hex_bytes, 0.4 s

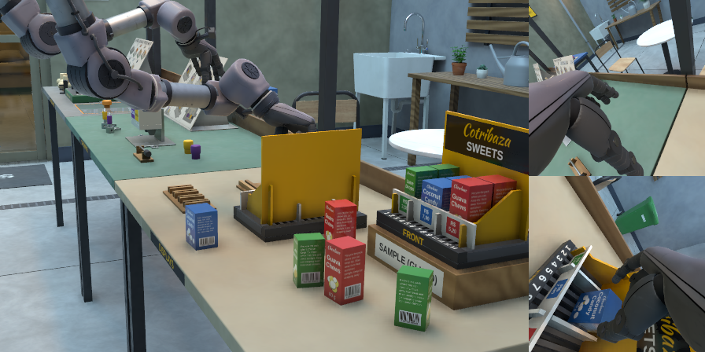R 83 333 1383, 18 90 -40, 95 -5 31, 42, tips 15 7 125, 24 85 126, 5 44 73, -11 40 64, -27 38 58. L -138 208 1820, 20 97 12, -25 17 -95, 96, tips 15 12 123, 26 -105 124, 5 -106 125, -16 -106 122, -40 -102 103. Base. Camera 460, 0 25 97, 100 -1 0

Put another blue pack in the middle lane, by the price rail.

70B6606896DA81B5AC7BB8017BE80080584A800800800800800800800800800800800800800800800800000800800800800800800800800800800800800800800800800800800
